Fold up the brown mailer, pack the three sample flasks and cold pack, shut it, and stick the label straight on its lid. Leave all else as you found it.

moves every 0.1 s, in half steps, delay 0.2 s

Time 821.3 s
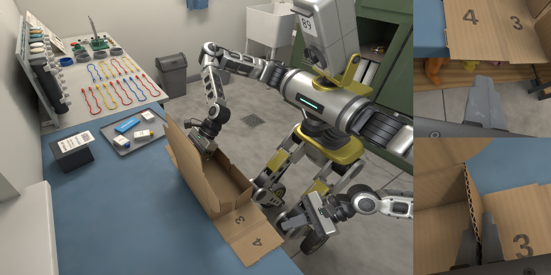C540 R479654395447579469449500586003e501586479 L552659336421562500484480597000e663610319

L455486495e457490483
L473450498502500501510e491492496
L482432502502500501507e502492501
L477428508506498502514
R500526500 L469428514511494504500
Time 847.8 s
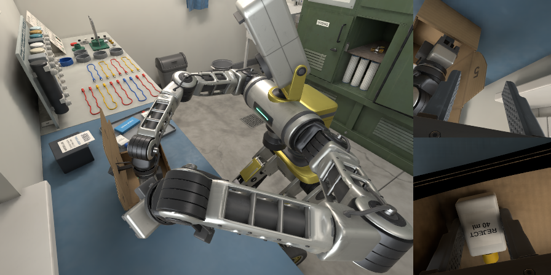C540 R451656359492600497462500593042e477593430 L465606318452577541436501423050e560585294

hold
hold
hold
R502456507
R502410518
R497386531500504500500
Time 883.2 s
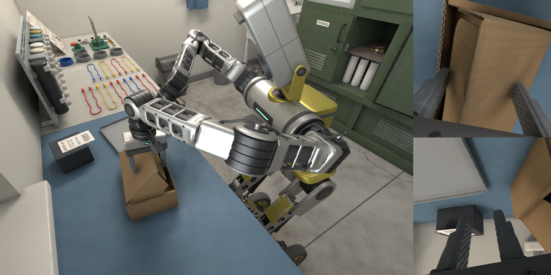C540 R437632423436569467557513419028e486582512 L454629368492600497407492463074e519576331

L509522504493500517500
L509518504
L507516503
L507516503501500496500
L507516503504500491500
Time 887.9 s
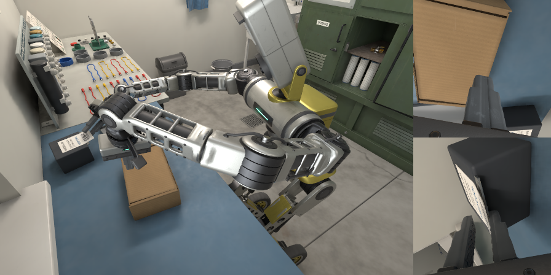C540 R381637419453535419529593524003e472621497 L444617359482596520408491462000e521578325

hold
hold
hold
R502496501
R507482505
R513466511
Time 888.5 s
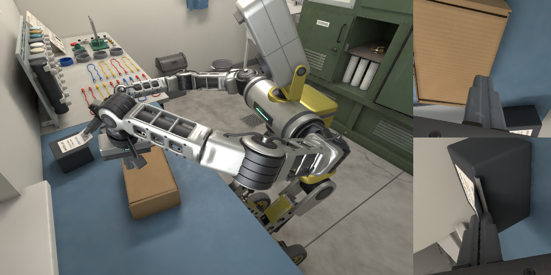C540 R382637419453535419529593524000e472621497 L444617359482596520408491462000e521578325

R519454518
R522452520
R524450520
R522454520
R515472510
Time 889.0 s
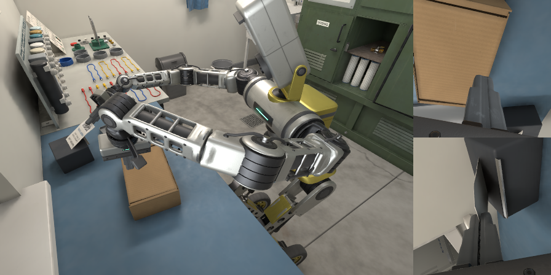C540 R386627423452535419529593524000e474617502 L444617359482596520408491462000e521578325

hold
hold
hold
R540498469503506499500
R581496437503512497500
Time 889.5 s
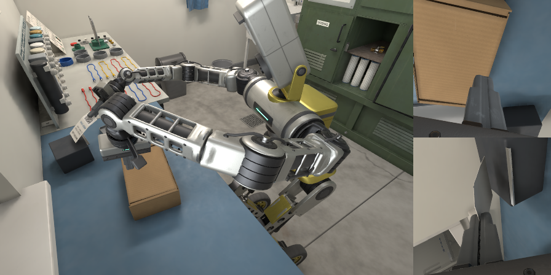C540 R388621425453535419529593524000e476614506 L444617359482596520408491462000e521578325

R598494426501512496500
R591498432500512494500
R589500432502512494500
R595498428502512494500
R598496425501514496500
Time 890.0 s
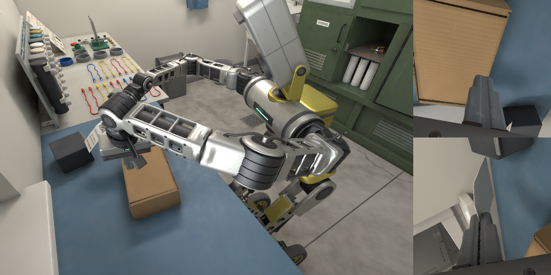C540 R409621410446539425534591523000e479607511 L444617359482596520408491462000e521578325

R599494423501516496500
R602494422501516496500e461492429
R602494422502514494500e460484411
R594504429503512493500e464484404
R577520440505510487500
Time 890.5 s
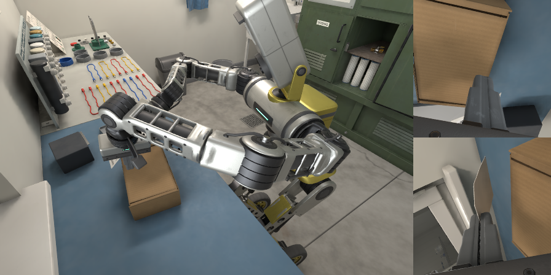C540 R437620389438543434540590521000e472606500 L444617359482596520408491462000e521578325

R556536462507508483500
R537546487505504487500
R528550505503502493500
R525548512501500496500
R520538510
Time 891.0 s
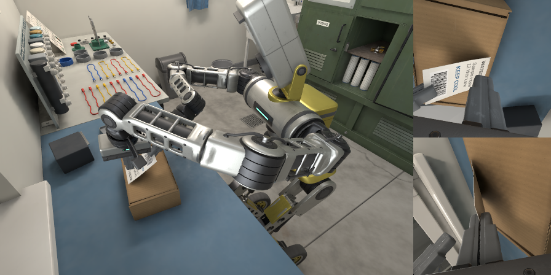C540 R454628378439552440550584521000e466604480 L444617359482596520408491462000e521578325

R509520504501500498500
hold
hold
hold
L494532521
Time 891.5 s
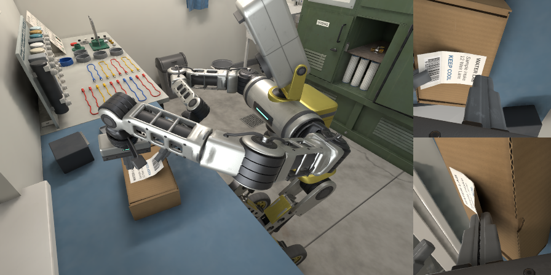C540 R457634380439553441552583521000e466609480 L444617359482596520408491462000e521578325

R500500500 L490562543500498500500
L486576552
L487572549502498501500
L491566533502498501500
R500500500500500500510 L497556514
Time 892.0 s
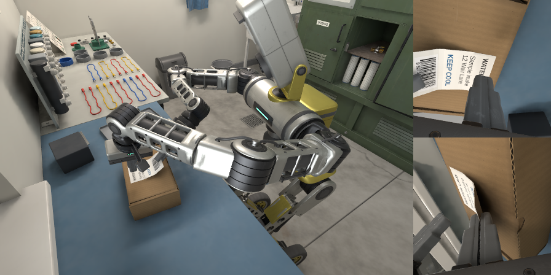C540 R457634380439553441552583521000e466609480 L442630368482596520408491461000e518582327

L499534502
hold
hold
R501498503
R515484521
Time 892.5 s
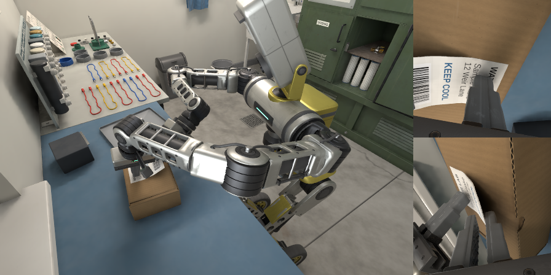C540 R457634380439553441552583521011e466609480 L441638371481596521409490460000e516586327

R527466545500500500516
R509460570
R478460588500500500517e538474605
R454464596
R444468594500500500517 L502506501
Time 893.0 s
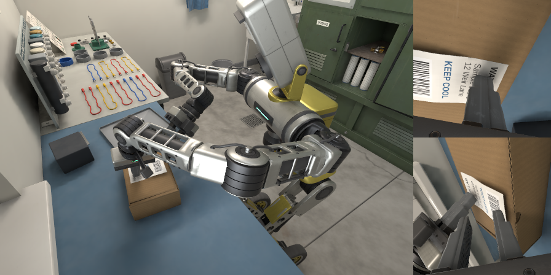C540 R460627392439553441552583522040e468606489 L441638371481596521409490460000e516586327

R437472589 L504484501
R437474583 L511464504
R462484552 L534468513e520470488
R486494518 L552494520
L536526512
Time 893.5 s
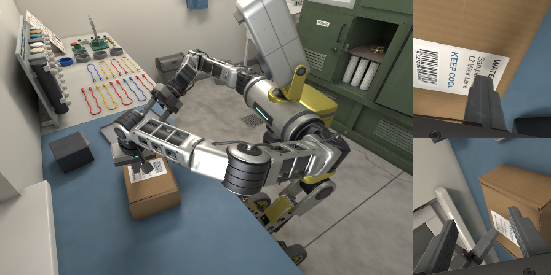C540 R444619416439553441552583521061e484604517 L443634372481596521409491460000e517585327

L509542504
L500532500
L500508500
L502484501
L509462504
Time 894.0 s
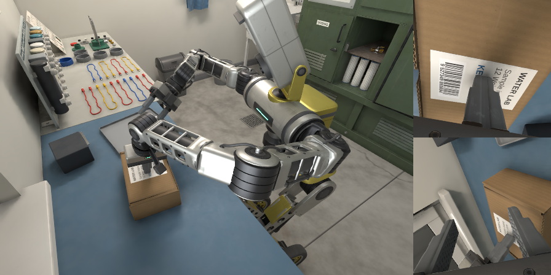C540 R444618416439553441551583521061e486604519 L449639374480596521409490460000e520583323

L537466516
L558494523
L541526516
L511542504
L498532499
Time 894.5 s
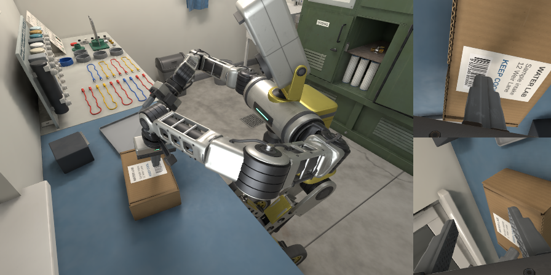C540 R444619416439553441552583521061e486604519 L457634377481596521409490460000e523580321

L500512500
L500508500
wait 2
L503466497
L511428489498500499520e519464501
L535414460e544460474
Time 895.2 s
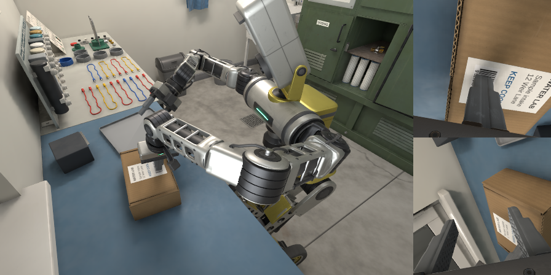C540 R444619416439553441551583521061e486604519 L457639377481596521409490460000e523582320

L562428430500500500540e569474443
L577440414e585486432
L580444411501500498520e589494436
L583446410e592502441
L576452416e585508452
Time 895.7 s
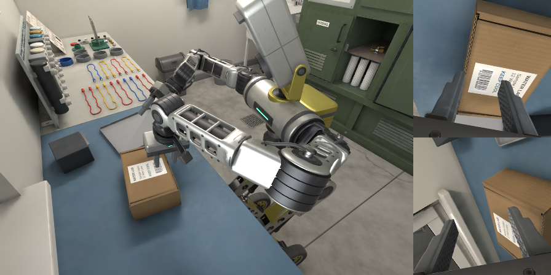C540 R444619416439553441552583521061e486604519 L469620364480596520409490460040e537574310

L548470448
R500500500 L518490481
hold
hold
hold
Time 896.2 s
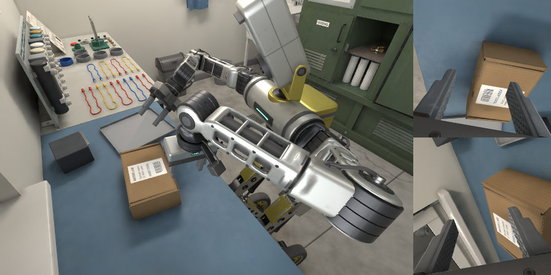C540 R444619416439553441552583521061e486604519 L484610348481596521409491460060e554576300

hold
hold
hold
hold
hold
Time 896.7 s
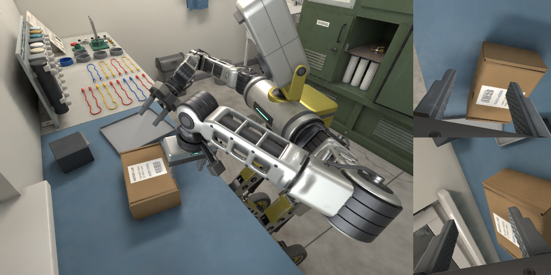C540 R444619416439553441552583521061e486604519 L484611348481596521409491460060e554576300

hold
hold
hold
hold
hold
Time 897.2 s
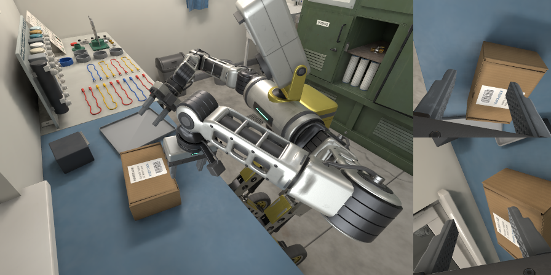C540 R444619416439553441552583521061e486604519 L484611348481596521409491460060e554576300

done
